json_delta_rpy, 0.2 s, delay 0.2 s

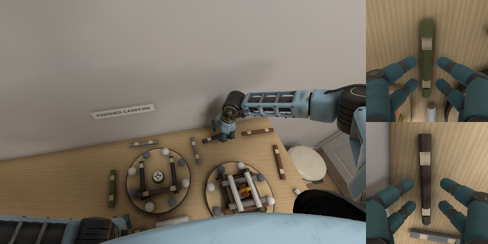R 454 -253 804, 5 0 -100, -98 -18 -5, 34, tips 18 -25 131, 19 26 132, -19 25 131, -19 -25 131. L 151 179 804, 0 0 -100, 100 -4 0, 26, tips 18 21 131, 19 -21 131, -19 -21 131, -19 21 131. Base. Camera 122 -14 1463, 54 -11 -84, -19 -98 0

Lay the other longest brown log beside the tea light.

{"right": {"position": {"x": -0.1, "y": 0.6, "z": -4.3}, "rotation": {"roll": -0.1, "pitch": 0.8, "yaw": 0.0}, "grip": 0.29, "thumb": {"thumb_x": 0.0, "thumb_y": 3.7, "thumb_z": 0.0}, "index": {"index_x": 0.0, "index_y": -3.0, "index_z": 0.0}, "middle": {"middle_x": 0.0, "middle_y": -2.3, "middle_z": 0.0}, "ring": {"ring_x": 0.0, "ring_y": 2.5, "ring_z": 0.0}}}
